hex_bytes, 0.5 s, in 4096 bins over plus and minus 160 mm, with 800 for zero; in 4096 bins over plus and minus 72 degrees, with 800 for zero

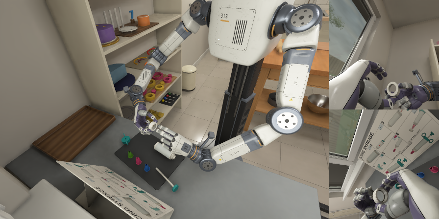R -89 521 522, 78 0 -63, -52 55 -65, 32, tips 15 23 124, 24 72 125, 6 69 125, -10 43 56, -22 42 51. L -41 522 487, -78 0 63, 34 83 43, 53, tips 15 -13 124, 23 -81 125, 6 -81 125, -10 -40 66, -22 -39 60. Camera 787, -4 64 77, 100 6 0

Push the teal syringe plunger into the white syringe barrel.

8008007FF800800800D2E8008008008008008008008008008008008008008008007EA7C49687D47B980370F800800800800800800800800800800800800800800800
